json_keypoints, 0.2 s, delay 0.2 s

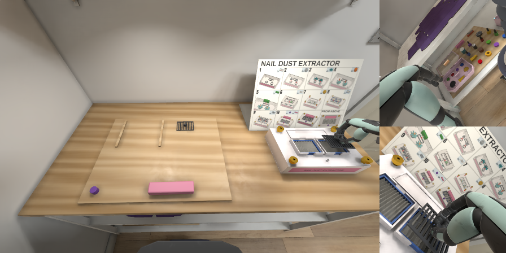R 464 -521 915, 1 1 -100, 100 1 1, 4, tips 13 30 104, 18 46 105, 3 45 105. L 70 331 469, 0 0 -100, -100 0 0, 81, tips 13 10 103, 18 -89 104, 3 -89 105. Base. Head 0 38. Camera 173 -1 1312, 66 0 -75, 0 -100 0
{"right": {"points": [463.4, -521.8, 1035.5, 452.5, -521.0, 915.4, 476.0, -520.7, 915.6], "thumb": [13.0, 29.7, 103.7], "index": [17.9, 46.5, 104.8], "middle": [2.8, 45.3, 105.1]}, "left": {"points": [70.2, 330.5, 589.2, 19.6, 330.9, 469.4, 120.2, 330.8, 469.1], "thumb": [12.7, 10.3, 103.3], "index": [17.8, -89.0, 104.3], "middle": [3.4, -89.5, 105.3]}, "base": [0.0, 0.0, 0.000], "head": [0.000, 0.662]}

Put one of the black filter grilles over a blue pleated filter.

{"right": {"points": [463.2, -522.4, 1032.4, 453.9, -522.1, 912.3, 473.9, -521.9, 912.5], "thumb": [13.0, 35.7, 102.7], "index": [16.9, 42.5, 103.8], "middle": [3.2, 41.6, 103.3]}, "left": {"points": [70.2, 330.6, 589.2, 19.6, 331.0, 469.3, 120.2, 331.0, 469.0]}, "base": [-0.1, 0.2, 0.000]}
